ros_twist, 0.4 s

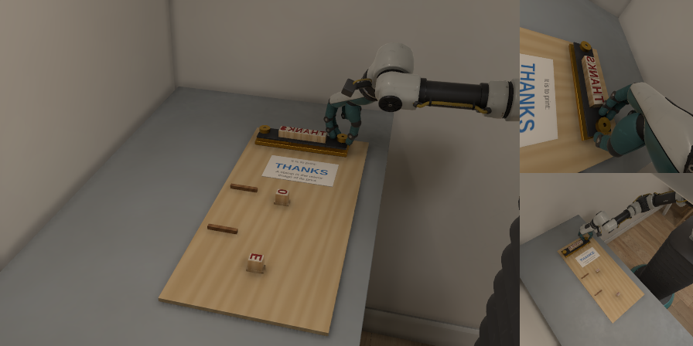R 428 -544 47, -1 -1 -100, 79 -61 0, 28, tips 15 25 124, 24 68 126, 6 68 126, -10 41 63, -22 39 59. Base. Camera 335 596 654, 20 -82 -53, -97 -25 1

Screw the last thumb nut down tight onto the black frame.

twist: {linear: {x: 0.001, y: 0.002, z: -0.015}, angular: {x: 0.00, y: -0.02, z: 0.24}}
gripper: {position: 0.028}
thumb: {thumb_x: 0.000, thumb_y: 0.000, thumb_z: 0.000}
index: {index_x: 0.000, index_y: 0.000, index_z: 0.000}
middle: {middle_x: 0.000, middle_y: 0.000, middle_z: 0.000}
ring: {ring_x: 0.000, ring_y: 0.000, ring_z: 0.007}
little: {little_x: 0.000, little_y: 0.000, little_z: 0.000}
cmd_vel: {linear: {x: 0.000, y: 0.000}, angular: {z: 0.000}}
